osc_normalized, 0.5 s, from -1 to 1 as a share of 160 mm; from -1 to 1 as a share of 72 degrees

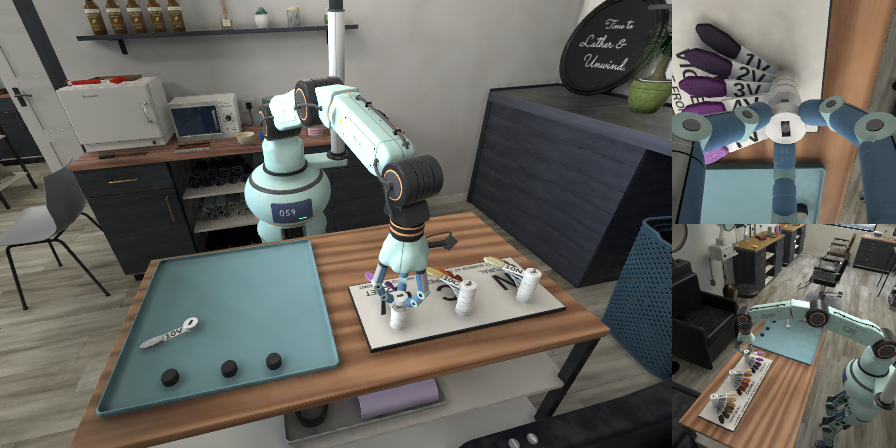R 666 170 100, 1 0 -100, 85 -52 1, 24, tips 0 -19 146, 18 10 146, -18 11 145. Base. Camera 1097 -42 567, -83 16 -53, 22 98 -3

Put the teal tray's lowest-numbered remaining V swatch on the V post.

[-0.001, 0.003, -0.121, 0.000, 0.000, 0.000, 0.87, 0.000, 0.000, 0.000, -0.009, 0.009, 0.000, 0.000, 0.000, 0.000, 0.000, 0.000, 0.000]
